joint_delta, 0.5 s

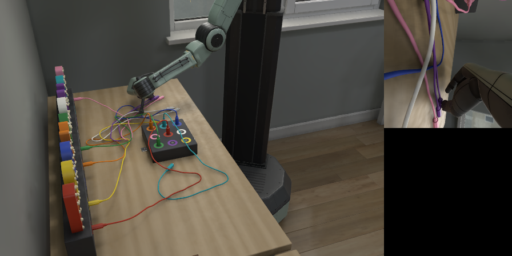R joints 44 24 47 -60 -97 51, 238 -431 23, -79 20 -58, -28 -96 5, 10, tips 16 36 148, 21 77 150, 8 52 90, -14 48 80. Torso joints 737. Base. Camera 1710 186 840, -82 -22 -53, -26 97 -1

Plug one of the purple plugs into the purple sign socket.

R507509470500523513501t507500501i500500500m500500500r500500500 B500500500
